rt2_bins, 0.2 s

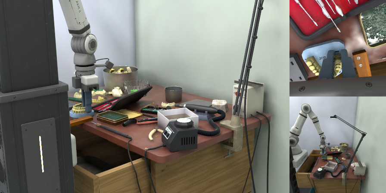R 185 -329 30, 0 1 -100, -100 9 0, 12. Base. Camera -1098 339 469, 78 -56 -27, -58 -81 -2

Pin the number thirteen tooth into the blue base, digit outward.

0 127 128 128 128 128 128 193 128 128 128
